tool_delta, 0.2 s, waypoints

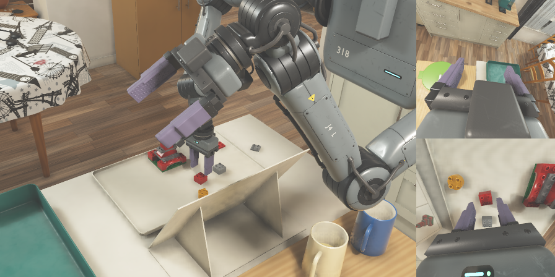R 9 921 1203, 0 100 0, -75 0 66, 48. L -66 345 570, -76 58 -30, -47 -17 86, 94. Base. Camera 984, 2 56 83, 100 -3 0

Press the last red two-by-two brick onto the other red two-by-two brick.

R500500506500500500500 L499500500 B500500500
